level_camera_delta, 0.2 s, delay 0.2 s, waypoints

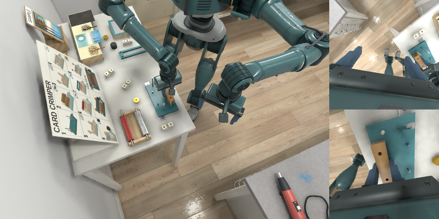R 21 798 498, 0 100 -1, -92 0 -39, 28. L 188 630 309, 0 100 0, -87 0 49, 110. Base. Camera 832, 1 89 46, 100 -1 0

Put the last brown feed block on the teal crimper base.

R500497500501500500511 L500499500500500500500 B500500500
